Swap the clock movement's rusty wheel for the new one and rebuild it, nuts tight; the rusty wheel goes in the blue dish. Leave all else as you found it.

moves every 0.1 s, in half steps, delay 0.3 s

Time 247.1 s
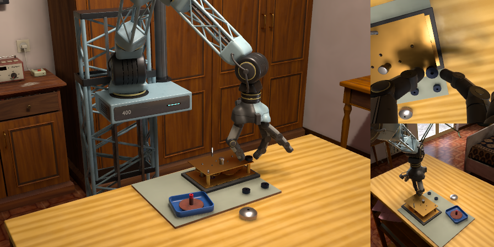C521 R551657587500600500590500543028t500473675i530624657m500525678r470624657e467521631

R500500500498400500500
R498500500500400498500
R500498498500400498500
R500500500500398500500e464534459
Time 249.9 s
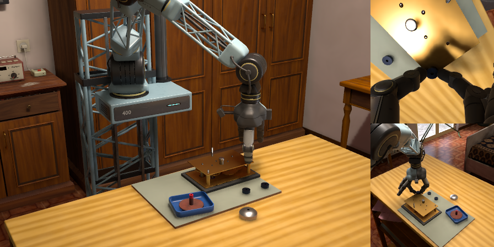C521 R550657587500600500526500596019t500478675i530613667m500520678r470612666e458528622

R500500500502602500500i500495503r500492504
R500500500502602500500r500492504
R500500500502602500500i500497501r500493503e527486529
R500500500500600502500i500499501
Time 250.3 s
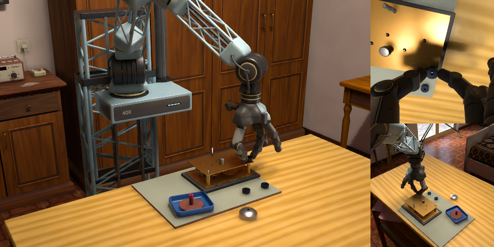C521 R550657587500600500587500549018t500478675i530606672m500520678r470601673e466522630

R500500500500600502500i500498501
R500500500500602502500
R500500500500602500500i500501499
R498500500500602500500i500500499
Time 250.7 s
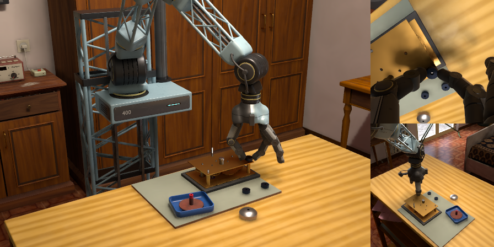C521 R551657587500600500598500480018t500478675i530602674m500519678r470595676e472519636

R500500500500600500500i500499500e524492524
R500500502500600500500i500497501
R498500502502602500500i500495502
R500500502502602500500
